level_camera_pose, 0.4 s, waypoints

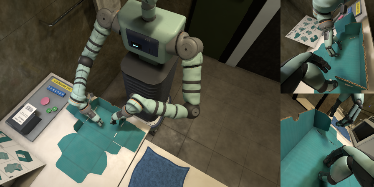R -269 923 333, 1 100 -1, 71 -1 -71, 21, tips 13 24 103, 18 59 105, 3 58 105. L -137 848 310, -5 100 -1, 95 5 30, 30, tips 13 -18 104, 17 -60 105, 3 -61 105. Base. Camera 1757, -2 87 49, 100 2 0
R433731333501600499571499429021t500500500i500500500m500500500 L466712328495600499595505530030t500500500i500500500m500500500 B500500500

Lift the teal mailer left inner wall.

R432733334500600500571500429028t500496501m500502501 L473710315485599500599515503030t500499500
